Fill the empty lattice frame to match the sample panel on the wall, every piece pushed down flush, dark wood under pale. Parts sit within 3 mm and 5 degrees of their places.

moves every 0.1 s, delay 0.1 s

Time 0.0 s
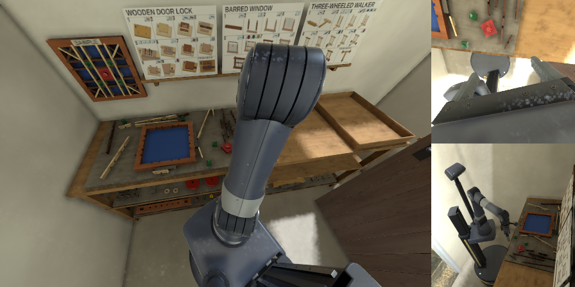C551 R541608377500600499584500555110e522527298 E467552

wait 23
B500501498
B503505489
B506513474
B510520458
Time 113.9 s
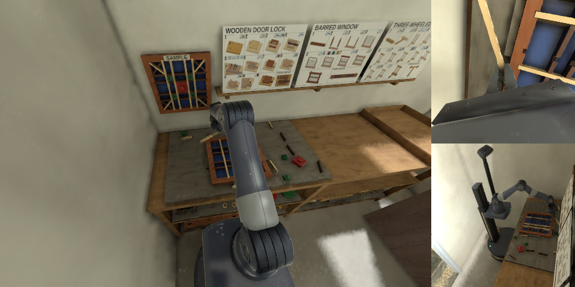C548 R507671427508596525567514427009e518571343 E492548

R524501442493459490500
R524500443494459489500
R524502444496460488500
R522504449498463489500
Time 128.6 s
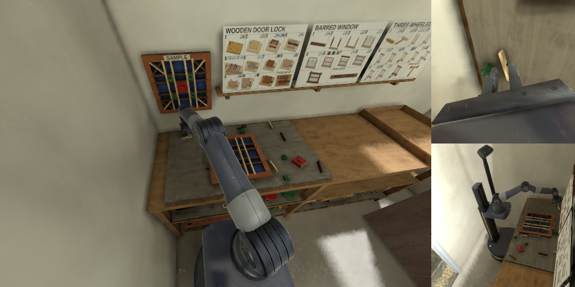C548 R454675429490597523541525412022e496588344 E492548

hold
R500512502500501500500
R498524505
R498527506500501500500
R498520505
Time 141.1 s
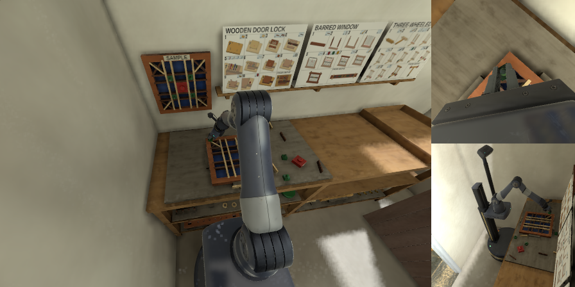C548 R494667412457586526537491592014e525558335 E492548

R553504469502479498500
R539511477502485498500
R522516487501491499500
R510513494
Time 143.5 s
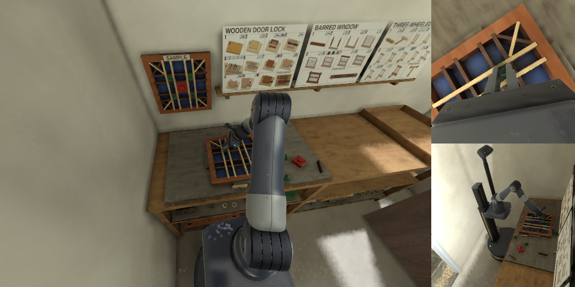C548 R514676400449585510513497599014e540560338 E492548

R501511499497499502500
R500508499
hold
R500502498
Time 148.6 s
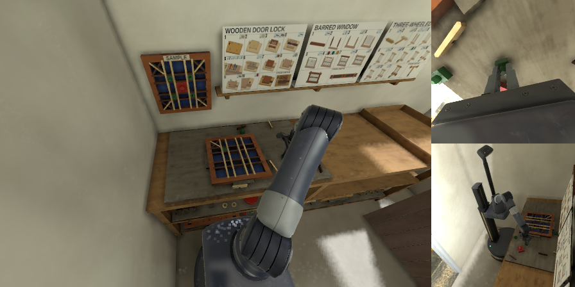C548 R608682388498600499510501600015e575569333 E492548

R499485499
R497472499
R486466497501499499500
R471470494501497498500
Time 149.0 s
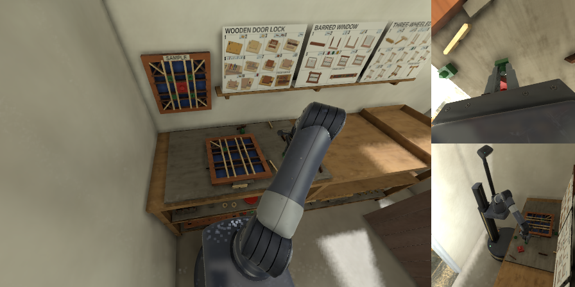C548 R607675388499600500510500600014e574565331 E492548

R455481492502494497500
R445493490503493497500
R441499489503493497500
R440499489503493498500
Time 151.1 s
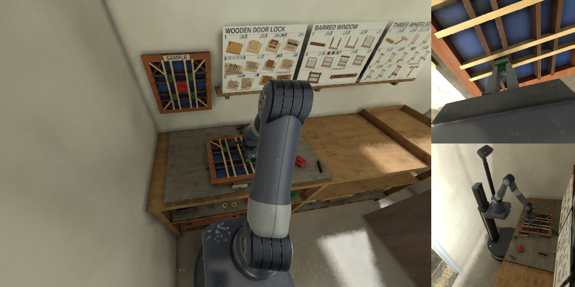C548 R547673378508599512484490598014e539545322 E492548

R500506498
R499504497500499501500
R498501497
R499502498497500502500
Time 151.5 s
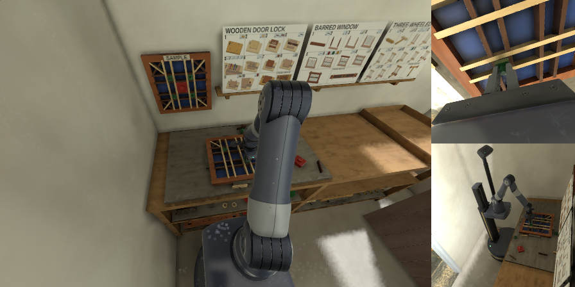C548 R547675377508599512483490598014e539546323 E492548

R500504499494500504500
R501507500493500506500
R501509500493500506500
R501511500494500504500
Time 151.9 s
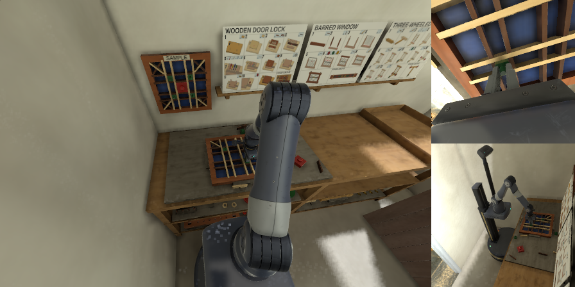C548 R547677377502600504483497599014e541548326 E492548

R501512500
R501508499499500501500
hold
R500502499
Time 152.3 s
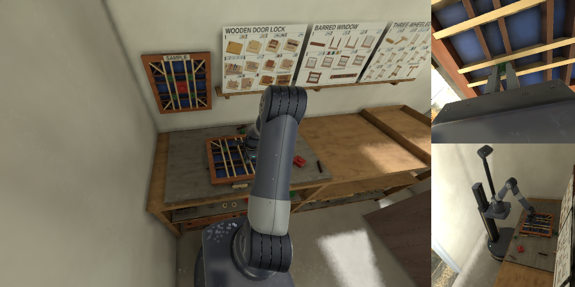C548 R547681377499600499483501599015e542552330 E492548

hold
R500502499500500500514
R500501499
hold
R501498500
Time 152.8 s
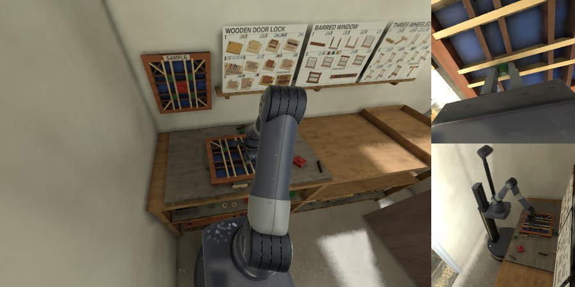C548 R547681377499600499483501599028e542552330 E492548

R501495500
R504484498500501500500
R510475495500502500500
R527478486500505500500
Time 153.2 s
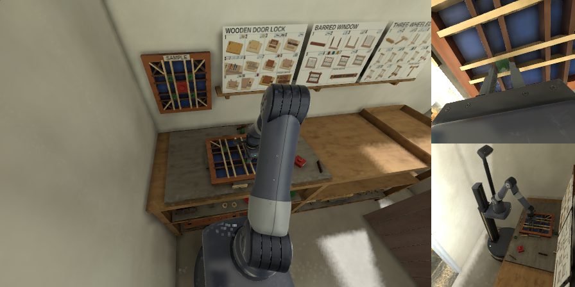C548 R548677377499600499484501599028e543550328 E492548

R543487478500507500500
R553493474500509500500
R554497474500509500500
R555498473500509500500
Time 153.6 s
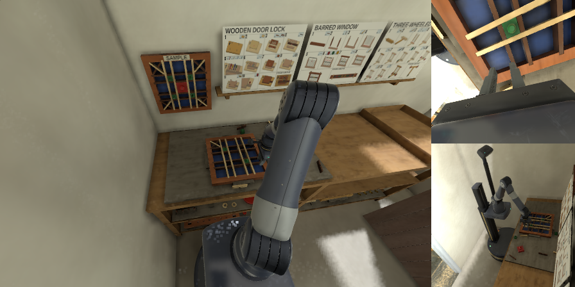C548 R567671368498600500496500600028e551545320 E492548

R553499474500509499500
R552499474500509499500
R549499476499509499500
R540498481499507499500
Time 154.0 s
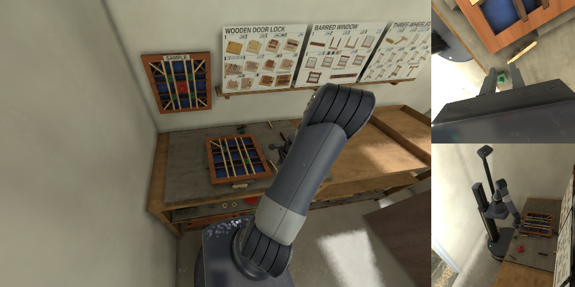C548 R590671357498600500509500600028e562544314 E492548

R527499487500504500500
R514500493500502500500
hold
hold
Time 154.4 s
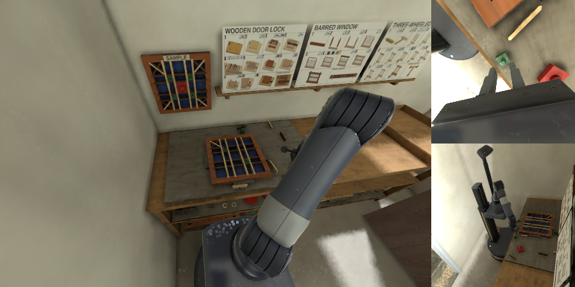C548 R600671353498600500515501599028e569545311 E492548

R499499500500500499500
hold
hold
hold
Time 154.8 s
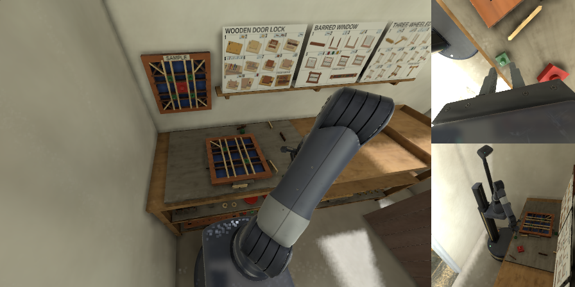C548 R600671353499600500515501599028e569545311 E492548

hold
hold
R499500500
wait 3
R500513499
R499525499
R499527499
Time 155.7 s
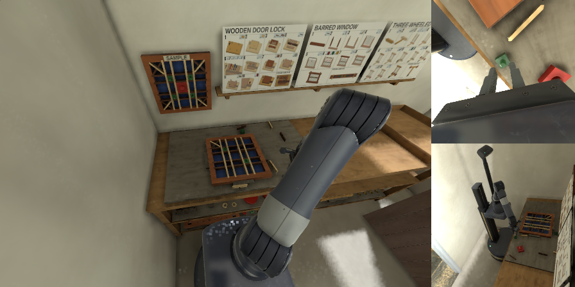C548 R600675353499600499515501599028e570546312 E492548

R500521499
R500512499
hold
hold
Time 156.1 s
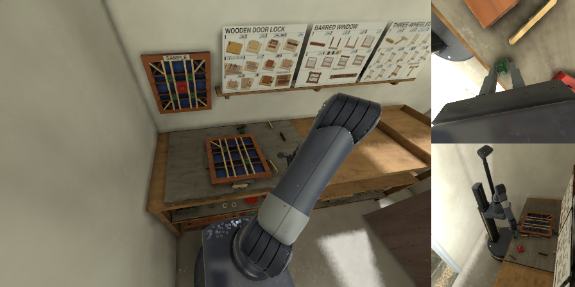C548 R600682352499600500515501599028e573551317 E492548

hold
R500499500500500501472
hold
hold
hold
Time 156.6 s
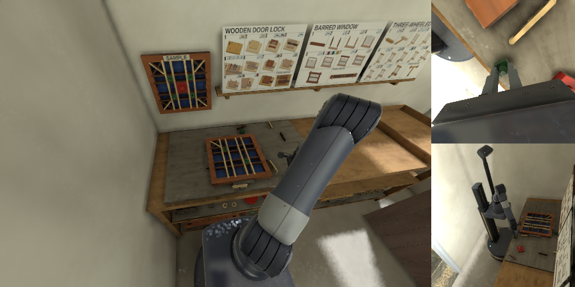C548 R600682353498600499515501599017e573551317 E492548

hold
hold
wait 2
R499486499
R498472501
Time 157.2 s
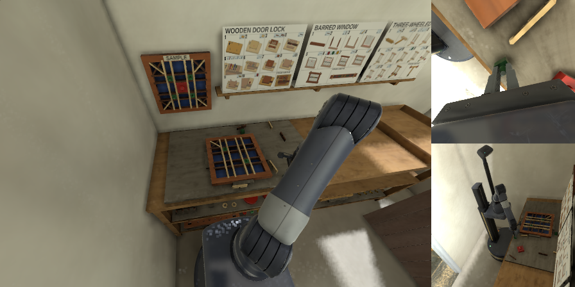C548 R600682352498600499515501599014e573551317 E492548

R489467509501500499500
R477471520
R465482531502499498500
R458494539503499498500
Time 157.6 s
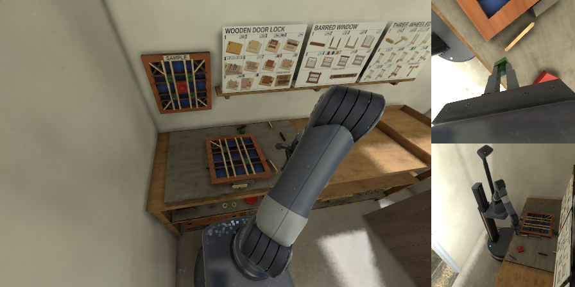C548 R593669359500600501515499599014e566544313 E492548

R455499542503499498500
R454499542503499498500
R454499542503499498500
R454499542503499498500
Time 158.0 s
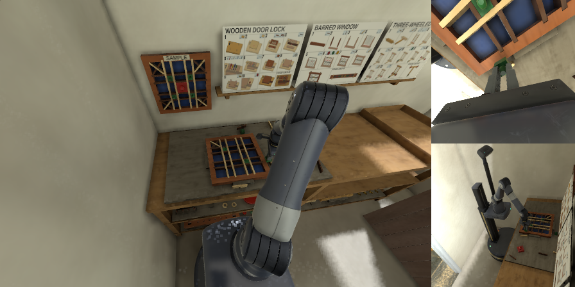C548 R573668377504600505513495599014e555545319 E492548

R455499542504499499500
R454500542504498499500
R455501541503498498500
R459503537503499498500
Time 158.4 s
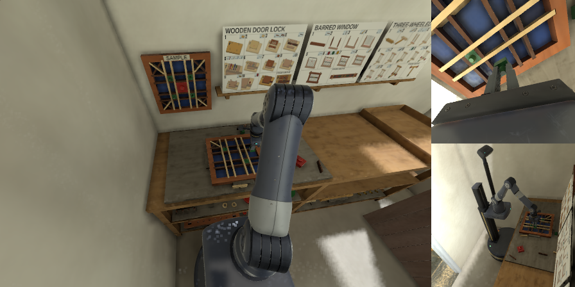C548 R553668395506599509511490599014e544550328 E492548

R471510527
R484516514502500500500
R495511505
R499503500
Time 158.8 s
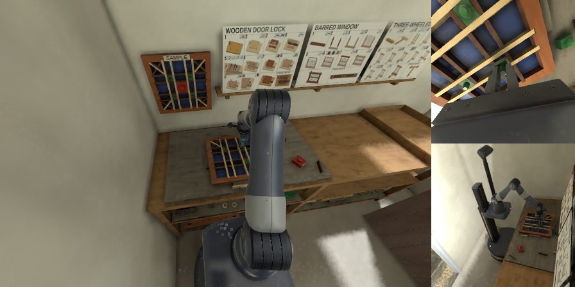C548 R542673405508599512510487599014e537557335 E492548

hold
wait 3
R501499499
R502499499
hold
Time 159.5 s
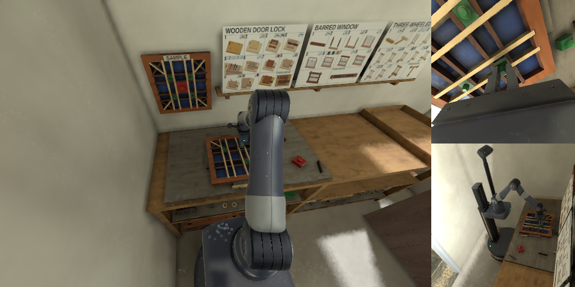C548 R542674405508599512510487599014e537557335 E492548

hold
R500499499
hold
R500501499
R500505499499500501500
R499505498
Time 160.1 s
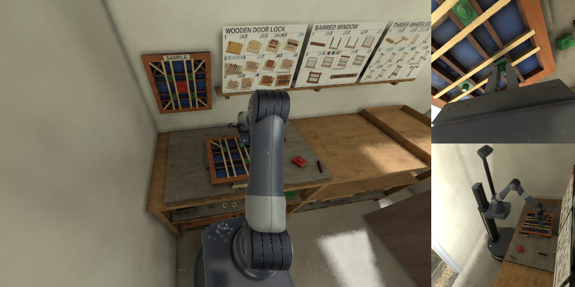C548 R543674405508599512510487599014e537557336 E492548

R498503496500500501500
R498501496499500502500
R500502498496500503500
R500505499493500505500
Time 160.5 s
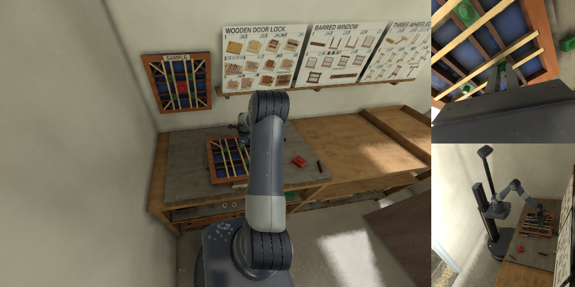C548 R542676404506599510510489599014e537558336 E492548

R501508500492500506500
R501511499493500505500
R501513499495499503500
R500511499
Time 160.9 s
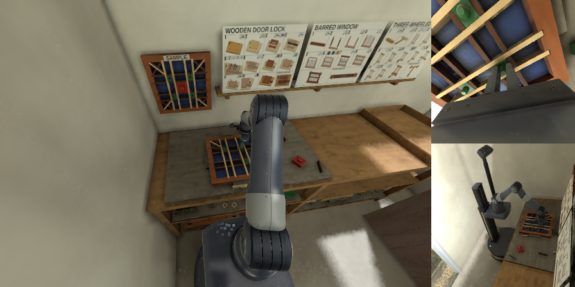C548 R542679405499600500511500599014e539563340 E492548

R500505498500500501500
hold
hold
R500501498499500500510
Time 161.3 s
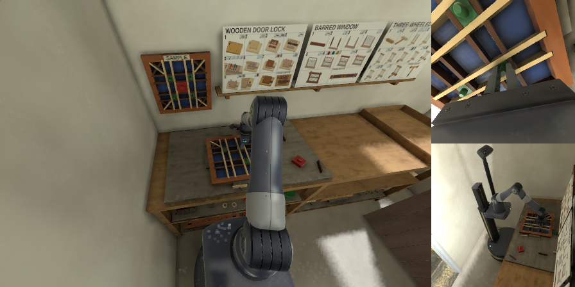C548 R543681405497600499511501599014e540565342 E492548

R500500498499500500508
R500499499
R501495500
R505484498500502500500
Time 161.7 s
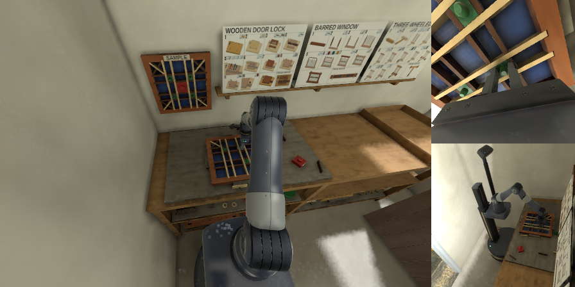C548 R543681405497600498511502599022e540566342 E492548

R512474495500505500500
R532478489500513500500
R551490485500521500500
R560498482500525500500
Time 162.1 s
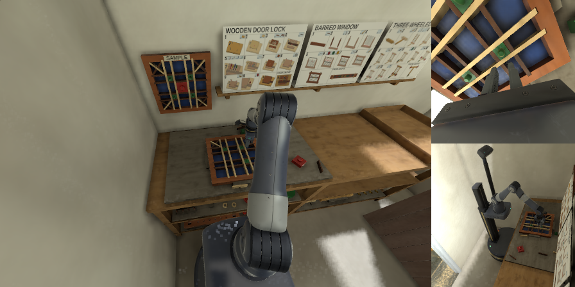C548 R553673402497600499525502597022e544560338 E492548

R561500481500525499500
R561500481500525499500
R561501481500526499500
R561501481499526499500
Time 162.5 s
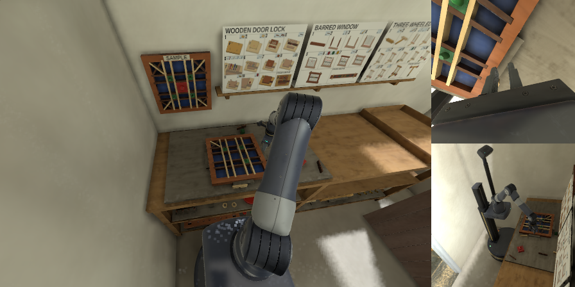C548 R579673395498600500559501581022e557559334 E492548

R561501481499525500500
R561501481500525500500
R561501480500526499500
R561500481500526499500
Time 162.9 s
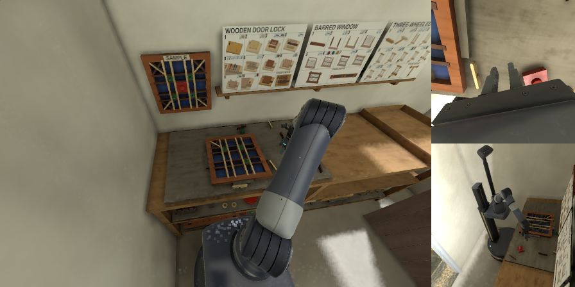C548 R606674387498600500586502552022e571562330 E492548

R561500481500525499500
R560501481500525499500
R560501481500525499500
R559501482500524499500
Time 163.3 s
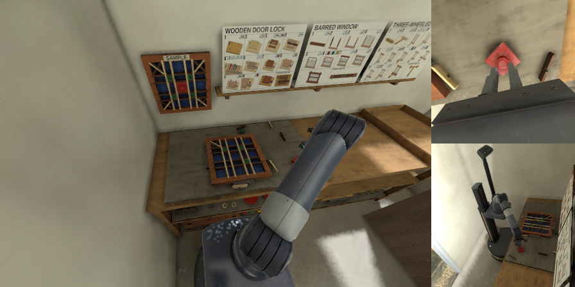C548 R632674379499600500599501515022e584568325 E492548

R557501483500523499500
R545501486500519500500
R531500489500514500500
R516499494500507499500
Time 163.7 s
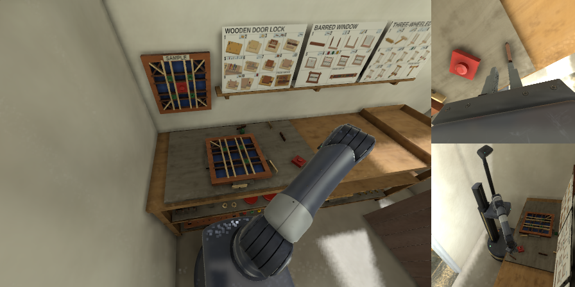C548 R654675373498600500599502484022e596579322 E492548

hold
hold
hold
hold
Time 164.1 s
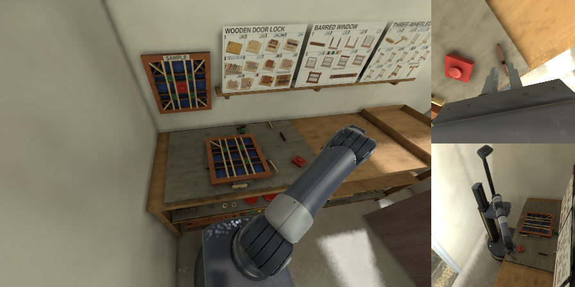C548 R657675372499600500598501480022e598581321 E492548

hold
R498499500
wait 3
R500513500
R500525501
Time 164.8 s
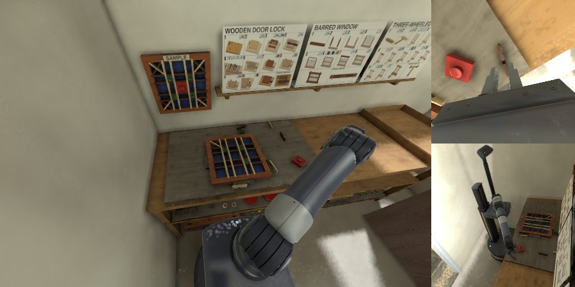C548 R657675372499600500598501480022e598581321 E492548

R500527501
R500520500
R499512499
hold
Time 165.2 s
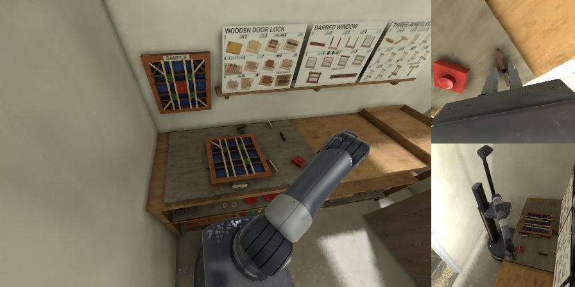C548 R657686372499600500598501480022e600587323 E492548

hold
hold
R500499500500501500478
hold
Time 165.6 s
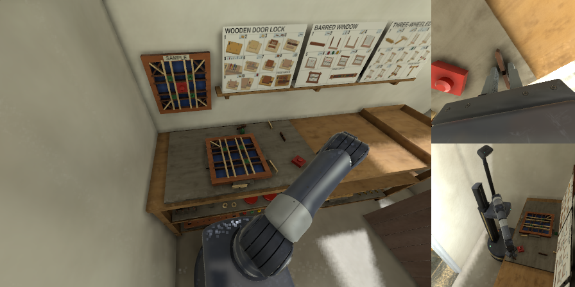C548 R657687372499600500598501480022e600588323 E492548

R499499499
hold
hold
hold
R499485499
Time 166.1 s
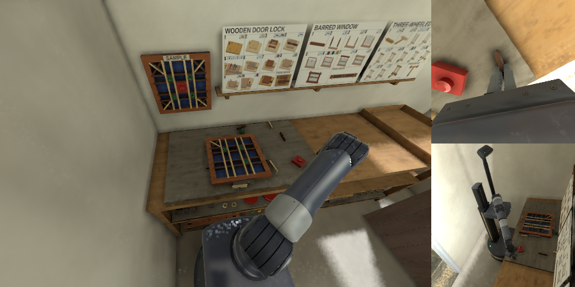C548 R657687372499600500598501479007e600588323 E492548

R497471499
R484465499501502499500
R467471498501504500500
R451481497501506500500
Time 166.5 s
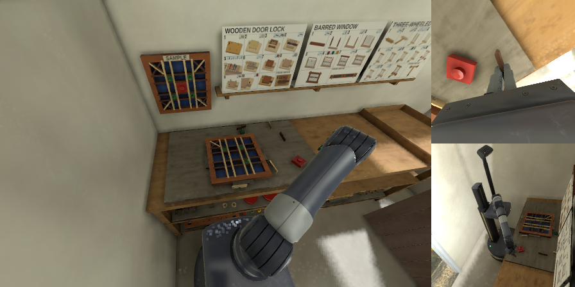C548 R652676372500600501597500477007e597580321 E492548

R441493496501507500500
R436498496502508500500
R436499497502508500500
R436499496502508500500
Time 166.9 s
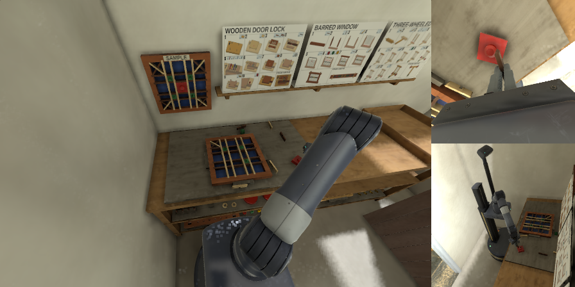C548 R627672371501600504594500467007e584561319 E492548

R436499496502508500500
R437499496502508500500
R437499496502508500500
R437499496502508499500
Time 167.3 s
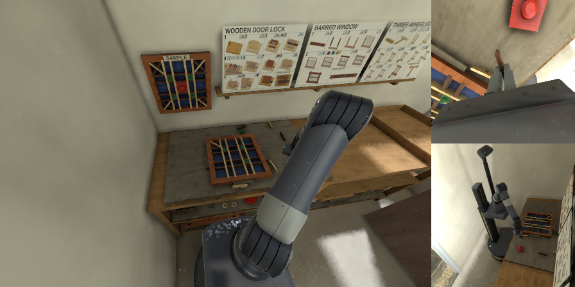C548 R599672369503600506589500455007e569550318 E492548

R438499496501508499500
R439501497501508500500
R443503497502507500500
R459510497502505500500
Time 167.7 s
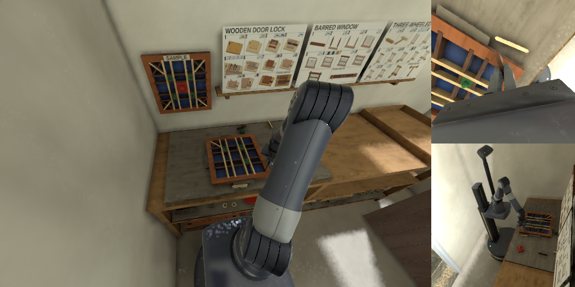C548 R573672367506599508583499445007e555544317 E492548

R477515498501503500500
R491512500500502501500
R497504500
hold
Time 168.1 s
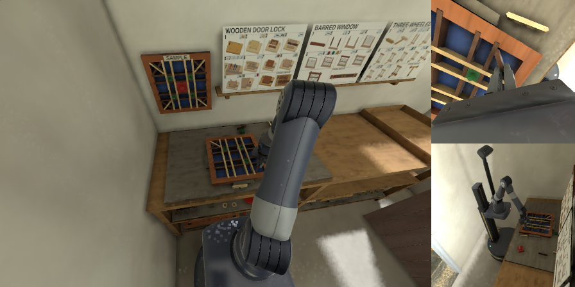C548 R563677367506599509581500441007e549544320 E492548

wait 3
R501500499
R502500499
hold
hold
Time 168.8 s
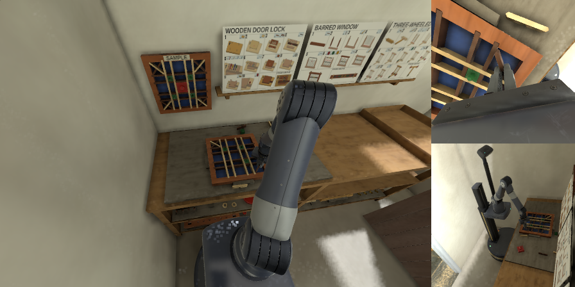C548 R564677367506599509581500441007e549545320 E492548

hold
R501501500
R501502501500499499500
R500504501
R500506500
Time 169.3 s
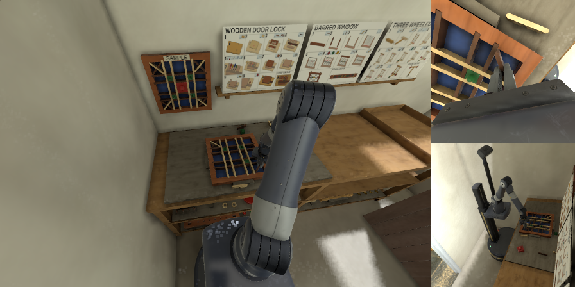C548 R564678367507599509581500442007e549545321 E492548

R499504498500500501500
R498502497499500502500
R499503498497500502500
R500506499496500503500
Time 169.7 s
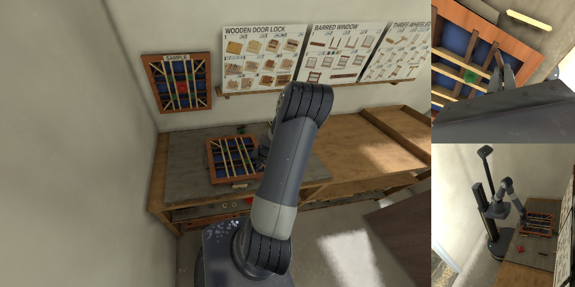C548 R563680366505600508581500442007e550546322 E492548

R501508500495500504500
R503508500495500503500
R503510499
R502509499
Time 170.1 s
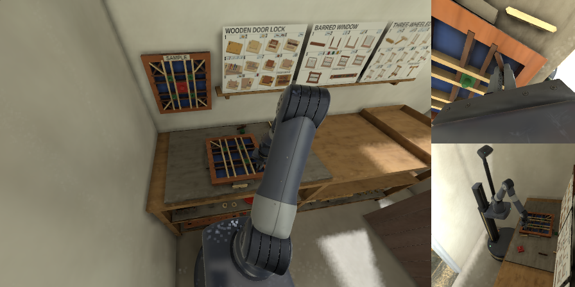C548 R564683366501600500581500442007e552550326 E492548

R501506499
R501503499
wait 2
R501502499500500500513
hold
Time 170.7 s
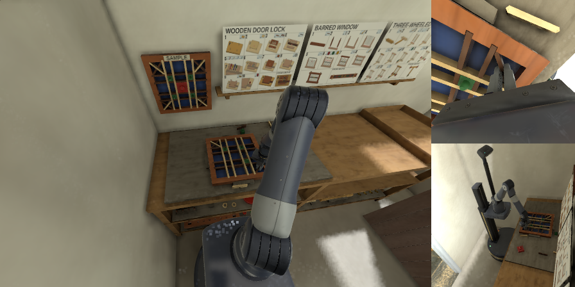C548 R564685367501600501581500442007e553551327 E492548

R501500500
R500495500
R500485499
R498475497500502500500
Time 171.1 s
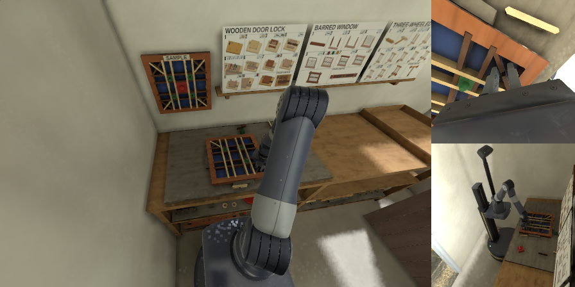C548 R564684366501600501581500442020e553551327 E492548

R488471487500511500500
R476474475500521500500
R466485466500528500500
R462496462500532501500
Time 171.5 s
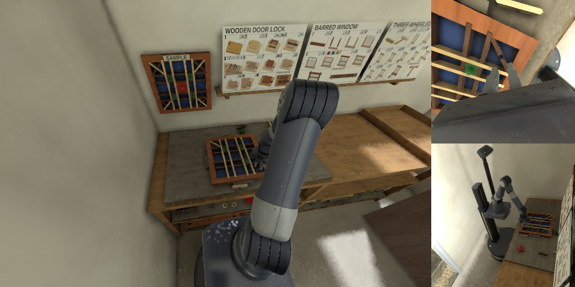C548 R559673361501600501571500429020e548542317 E492548

R461501461500533501500
R463501463500532501500
R471501470500525501500
R481501480500517501500
